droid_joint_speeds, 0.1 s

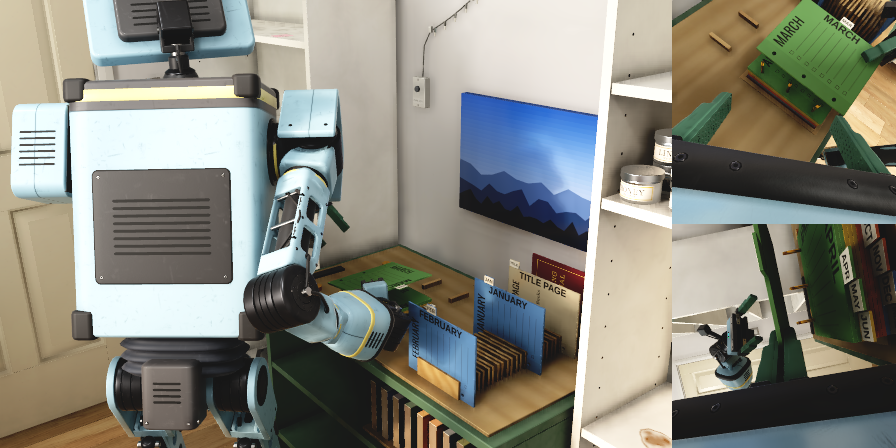R joints -47 -9 32 122 -47 51 147, 156 -337 116, 97 23 -10, -9 -8 -99, 3. L joints 83 -6 -86 74 -85 54 -44, 356 -246 177, -30 -65 -70, -91 41 1, 110. Torso joints 477. Base. Camera -1315 -407 817, 94 8 -34, 8 -100 -4

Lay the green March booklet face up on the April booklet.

[0.12, 0.15, -0.07, -0.03, -0.07, -0.14, 0.08, 1.00, 0.00, -0.01, 0.00, -0.02, 0.00, 0.00, -0.01, 0.00, 0.000, 0.000, 0.000, 0.00]
